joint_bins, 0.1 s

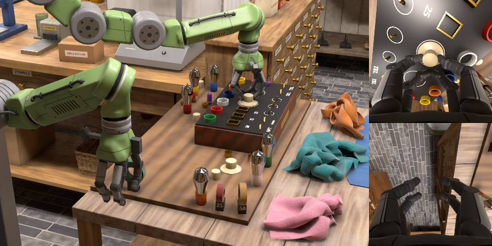R joints -2 -14 84 44 116 153 28, 500 -182 152, 0 0 -100, 0 100 0, 40, tips 18 -28 146, 18 28 146, -18 28 146, -18 -28 146. L joints 34 43 24 33 39 -122 38, 565 541 108, -1 6 -100, -86 -51 -2, 22, tips 18 18 145, 18 -20 145, -18 -4 145, -18 4 145. Torso joints 759. Base. Camera 1036 -1121 821, -34 84 -43, 93 38 0

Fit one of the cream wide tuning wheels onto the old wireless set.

128 127 129 129 128 128 128 81 128 128 128 128 128 128 128 128 128 128 128 128 128 126 133 129 131 122 131 14 128 128 128 128 128 128 128 128 128 128 128 128 128 128 128 128
